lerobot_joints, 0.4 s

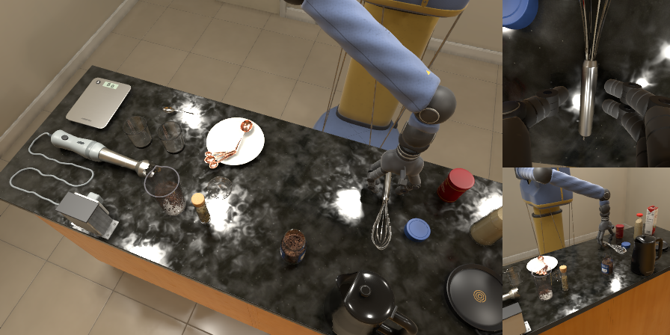R joints 95 7 -114 87 -65 2 -104, 784 112 24, 6 1 -100, 8 -100 0, 48, tips 0 -36 176, 15 34 178, -15 34 178. Torso joints 872. Camera 1410 -52 1032, -46 -22 -86, -37 93 -4
{"j1.pos": 94.9, "j2.pos": 6.5, "j3.pos": -114.5, "j4.pos": 86.7, "j5.pos": -65.3, "j6.pos": 2.4, "j7.pos": -104.2, "grip.pos": 31, "thumb_x.pos": 0.0, "thumb_y.pos": -35.8, "thumb_z.pos": 176.5, "index_x.pos": 15.2, "index_y.pos": 34.1, "index_z.pos": 178.0, "middle_x.pos": -15.2, "middle_y.pos": 34.4, "middle_z.pos": 178.1, "t1.pos": 871.8}

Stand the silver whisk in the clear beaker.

{"j1.pos": 95.3, "j2.pos": 6.6, "j3.pos": -114.5, "j4.pos": 87.0, "j5.pos": -65.4, "j6.pos": 2.6, "j7.pos": -104.0, "grip.pos": 25, "thumb_x.pos": 0.0, "thumb_y.pos": -30.8, "thumb_z.pos": 176.5, "index_x.pos": 15.2, "index_y.pos": 29.1, "index_z.pos": 178.0, "middle_x.pos": -15.2, "middle_y.pos": 30.2, "middle_z.pos": 177.8, "t1.pos": 868.1}
